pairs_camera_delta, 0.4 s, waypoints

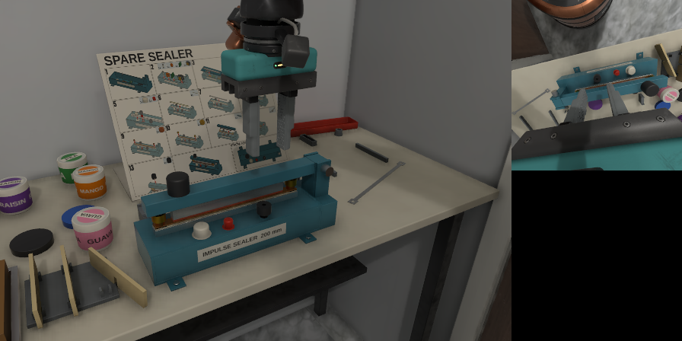R 17 -37 534, 0 90 45, -87 22 -44, 37. Camera 379, 0 -89 -45

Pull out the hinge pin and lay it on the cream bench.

position x=+94 y=-7 z=+65 rotation rx=+0.4 ry=+0.0 rz=+0.0 grip=-2
